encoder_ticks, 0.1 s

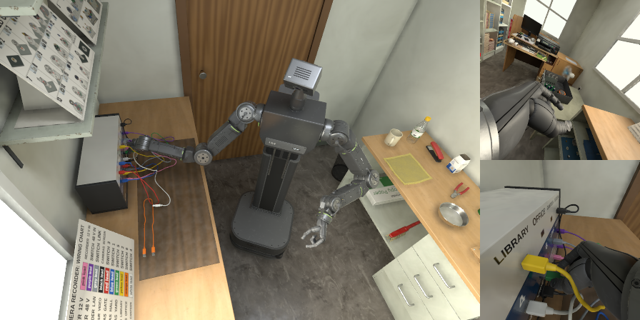R joints 30 29 72 68 -51 -67 98, 236 -803 129, 28 -54 -80, -93 -35 -9, 4, tips 11 27 105, 14 48 106, 5 38 54, -9 36 48, -18 35 43. L joints -1 47 -21 128 3 -43 125, 501 181 202, 56 -74 -37, -76 -64 11, 13, tips 13 -21 104, 13 -57 105, 5 -36 63, -8 -34 55, -18 -33 50. Torso joints 809. Base. Camera 1070 -36 1282, -64 -12 -76, -27 96 8
2391,2376,2872,2822,1466,1285,3159,4,11,27,105,14,48,106,5,38,54,-9,36,48,-18,35,43,2034,2586,1804,3507,2077,1558,3474,13,13,-21,104,13,-57,105,5,-36,63,-8,-34,55,-18,-33,50,809,0,0,2048

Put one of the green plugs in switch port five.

2396,2386,2869,2803,1462,1287,3166,0,13,39,101,15,37,102,5,37,53,-9,36,48,-18,35,43,2035,2586,1803,3506,2077,1557,3474,13,13,-21,104,13,-57,105,5,-37,62,-8,-34,55,-18,-33,49,809,0,0,2048
